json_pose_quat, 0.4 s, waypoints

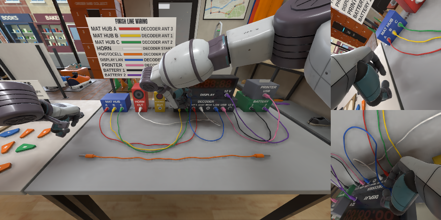R 815 -140 123, 41 -91 -2, 3 3 -100, 0, tips 24 43 133, 29 66 134, 9 54 87. L 628 421 61, 8 37 -92, -100 0 -9, 6, tips 24 -39 133, 26 -77 135, 8 -54 93. Base. Head 0 33. Camera 266 0 394, 84 0 -54, 0 -100 0
{"right": {"position": [0.815, -0.140, 0.123], "rotation": [0.159, -0.135, 0.700, -0.683], "gripper": 0.000, "thumb": [0.024, 0.043, 0.133], "index": [0.029, 0.066, 0.134], "middle": [0.009, 0.054, 0.087]}, "left": {"position": [0.628, 0.421, 0.061], "rotation": [0.166, -0.699, 0.688, 0.104], "gripper": 0.006, "thumb": [0.024, -0.039, 0.133], "index": [0.026, -0.077, 0.135], "middle": [0.008, -0.054, 0.093]}, "base": [0.000, 0.000, 0.000], "head": [0.000, 0.577]}

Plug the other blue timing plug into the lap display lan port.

{"right": {"position": [0.826, -0.140, 0.121], "rotation": [0.158, -0.134, 0.702, -0.682], "thumb": [0.027, 0.062, 0.124], "index": [0.031, 0.052, 0.126], "middle": [0.009, 0.054, 0.081]}, "left": {"position": [0.630, 0.422, 0.059], "rotation": [0.165, -0.699, 0.688, 0.105]}}
